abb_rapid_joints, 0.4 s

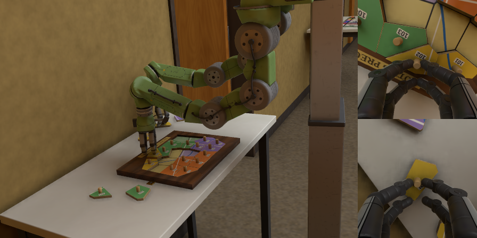R joints 3 35 18 47 137 124 -13, 642 -232 26, 0 0 -100, -84 55 0, 12, tips 18 -14 146, 18 14 147, -18 15 147, -18 -16 146. L joints -8 1 49 61 124 143 61, 530 132 44, 0 0 -100, -32 95 0, 8, tips 18 11 146, 18 -13 146, -18 -6 146, -18 6 146. Torso joints 706. Base. Camera -129 1424 657, 35 -88 -32, -93 -34 -10
T_ROB_R: MoveAbsJ [3.4,35.1,17.9,46.9,136.6,123.9,-13.3], vmax, fine, tool0;
T_ROB_R: g_MoveTo 12.1;
T_ROB_R: Set_thumb [18.5,-13.6,146.5];
T_ROB_R: Set_index [18.4,14.4,146.6];
T_ROB_R: Set_middle [-18.4,15.1,146.8];
T_ROB_R: Set_ring [-18.4,-16.5,146.4];
T_ROB_L: MoveAbsJ [-8.2,0.5,49.3,60.9,123.8,143.3,60.5], vmax, fine, tool0;
T_ROB_L: g_MoveTo 7.7;
T_ROB_L: Set_thumb [18.4,10.7,146.3];
T_ROB_L: Set_index [18.4,-13.0,146.4];
T_ROB_L: Set_middle [-18.4,-5.8,145.7];
T_ROB_L: Set_ring [-18.4,5.9,145.8];
Set_torso [706.2];
Set_base [0.0,0.0,0.0];

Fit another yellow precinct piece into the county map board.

T_ROB_R: MoveAbsJ [3.4,35.0,17.8,47.0,136.8,123.7,-13.1], vmax, fine, tool0;
T_ROB_R: g_MoveTo 10.2;
T_ROB_R: Set_thumb [18.5,-13.2,147.2];
T_ROB_R: Set_index [18.4,13.2,146.2];
T_ROB_R: Set_middle [-18.4,6.3,146.4];
T_ROB_R: Set_ring [-18.4,-9.7,146.4];
T_ROB_L: MoveAbsJ [-8.3,0.8,47.8,61.5,124.9,141.9,61.8], vmax, fine, tool0;
T_ROB_L: g_MoveTo 0.0;
T_ROB_L: Set_thumb [18.4,3.4,143.4];
T_ROB_L: Set_index [18.4,-3.3,142.6];
T_ROB_L: Set_middle [-18.4,2.1,142.0];
T_ROB_L: Set_ring [-18.4,-2.1,142.1];
Set_base [0.1,-0.1,0.0];
